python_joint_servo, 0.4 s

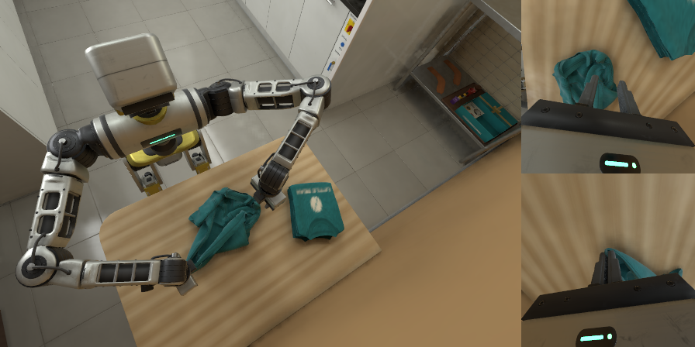R joints 84 31 -88 94 -95 90 -35, 462 -113 863, 0 0 -100, -99 -13 0, 3. L joints 124 52 -117 117 -72 83 159, 381 213 963, 0 0 -100, 98 18 0, 35. Torso joints 350. Base. Camera 558 -15 1768, -30 30 -91, 49 87 12
right.servo_j([1.466, 0.545, -1.535, 1.642, -1.661, 1.564, -0.604])
right.gripper.move(0.003)
left.servo_j([2.160, 0.915, -2.033, 2.048, -1.249, 1.441, 2.777])
left.gripper.move(0.035)
torso.move(0.350)
base.move(0.000, 0.000, 0.000)

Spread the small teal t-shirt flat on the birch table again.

right.servo_j([1.465, 0.576, -1.532, 1.555, -1.657, 1.555, -0.763])
right.gripper.move(0.005)
